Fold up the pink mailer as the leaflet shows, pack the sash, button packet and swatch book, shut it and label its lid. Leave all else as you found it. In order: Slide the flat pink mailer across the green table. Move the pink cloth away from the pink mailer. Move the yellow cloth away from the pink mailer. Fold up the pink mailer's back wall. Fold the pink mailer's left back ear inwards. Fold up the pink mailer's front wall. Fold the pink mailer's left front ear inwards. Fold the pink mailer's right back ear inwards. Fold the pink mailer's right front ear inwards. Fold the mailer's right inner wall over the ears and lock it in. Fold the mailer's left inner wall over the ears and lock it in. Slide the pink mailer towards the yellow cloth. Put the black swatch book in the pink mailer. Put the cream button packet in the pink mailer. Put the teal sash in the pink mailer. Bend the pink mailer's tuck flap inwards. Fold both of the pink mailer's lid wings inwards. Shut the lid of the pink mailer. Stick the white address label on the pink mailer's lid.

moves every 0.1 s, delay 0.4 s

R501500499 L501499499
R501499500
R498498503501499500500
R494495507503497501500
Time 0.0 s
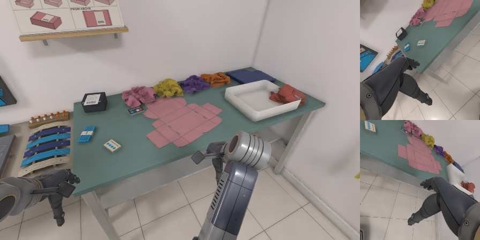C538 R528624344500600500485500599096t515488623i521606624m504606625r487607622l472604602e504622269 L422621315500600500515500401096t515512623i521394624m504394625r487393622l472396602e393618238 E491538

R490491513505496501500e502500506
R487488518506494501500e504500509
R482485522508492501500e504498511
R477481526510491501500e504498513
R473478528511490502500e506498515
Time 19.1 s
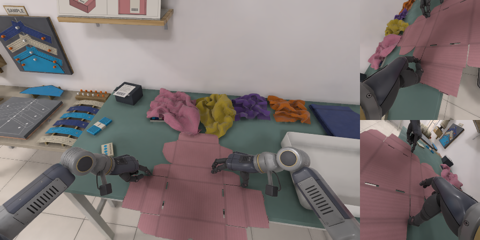C542 R545652339487599507412485546096t515489622i524605624m506606625r490540566l479539560e601619254 L455655337501600500421500439000t533422594i529390621m505460564r490462559l478462555e389608259 E508542

Rt501499500
Li501501500
Rt501500500
Rt501501500
Li501501501
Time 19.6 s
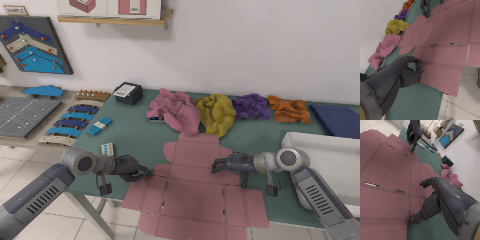C542 R545652339487599507412485546096t515488623i524605624m506606625r490540566l479539560e601619254 L455655337501600500421500439000t533422594i529390621m505460564r490462559l478462555e389608259 E508542

Rt501501500
Rt501502500 Li501500501
hold
Rt501502500
R498496498500499500500t501503501 L500497500i501499499
R489484495500494499500 L498485505
R478475490500488498500t500500501 L495474510500501500500i500500499
R467483484500482497500t499497500e502486525 L495474509498503497500i499500500
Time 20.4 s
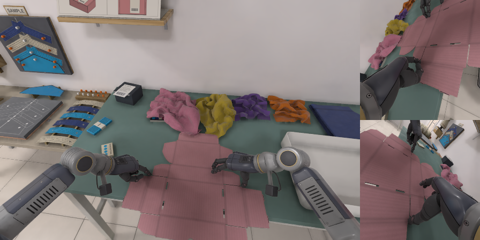C542 R545652339487599507412485546096t515489623i524605624m506606625r490540566l479539560e601619254 L455655337501600500421500439000t533422594i529391622m505460564r490462559l478462555e389608259 E508542

R458495480499477496500e497487529 L495480507497504494500
R454500479500475495500 L497486505496505492500
R454501479500474495500t500499500 L498491503495506491500
R455502478499474496500 L498494501495507491500
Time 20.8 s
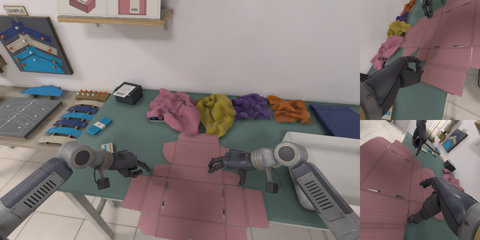C542 R540646337487599506408486537096t516491624i524605624m506606625r490540566l479539560e602616259 L454649339501600500420500440000t533422594i530390621m505460564r490462559l478462555e388605262 E508542

R456503479499476496500 L498495501495507491500
R461511482500479496500e476492529 L499496500495507491500e502500510
R470518486500483497500e479496521 L500496500495506491500
R484517492500491499500 L500496500495506491500
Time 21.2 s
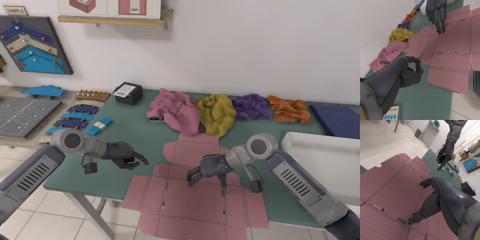C542 R521645328493600502400493501096t515488623i524605624m506606625r490540566l479539560e598612272 L453642341512599493416506446000t533422594i529390621m505460564r490462559l478462555e388604266 E508542

R496512497 L500497500495507491500
R502509498 L500497500495507492500
R502508498502501500500 L500498500495506492500
R501507497508500498500 L500498500495506491500
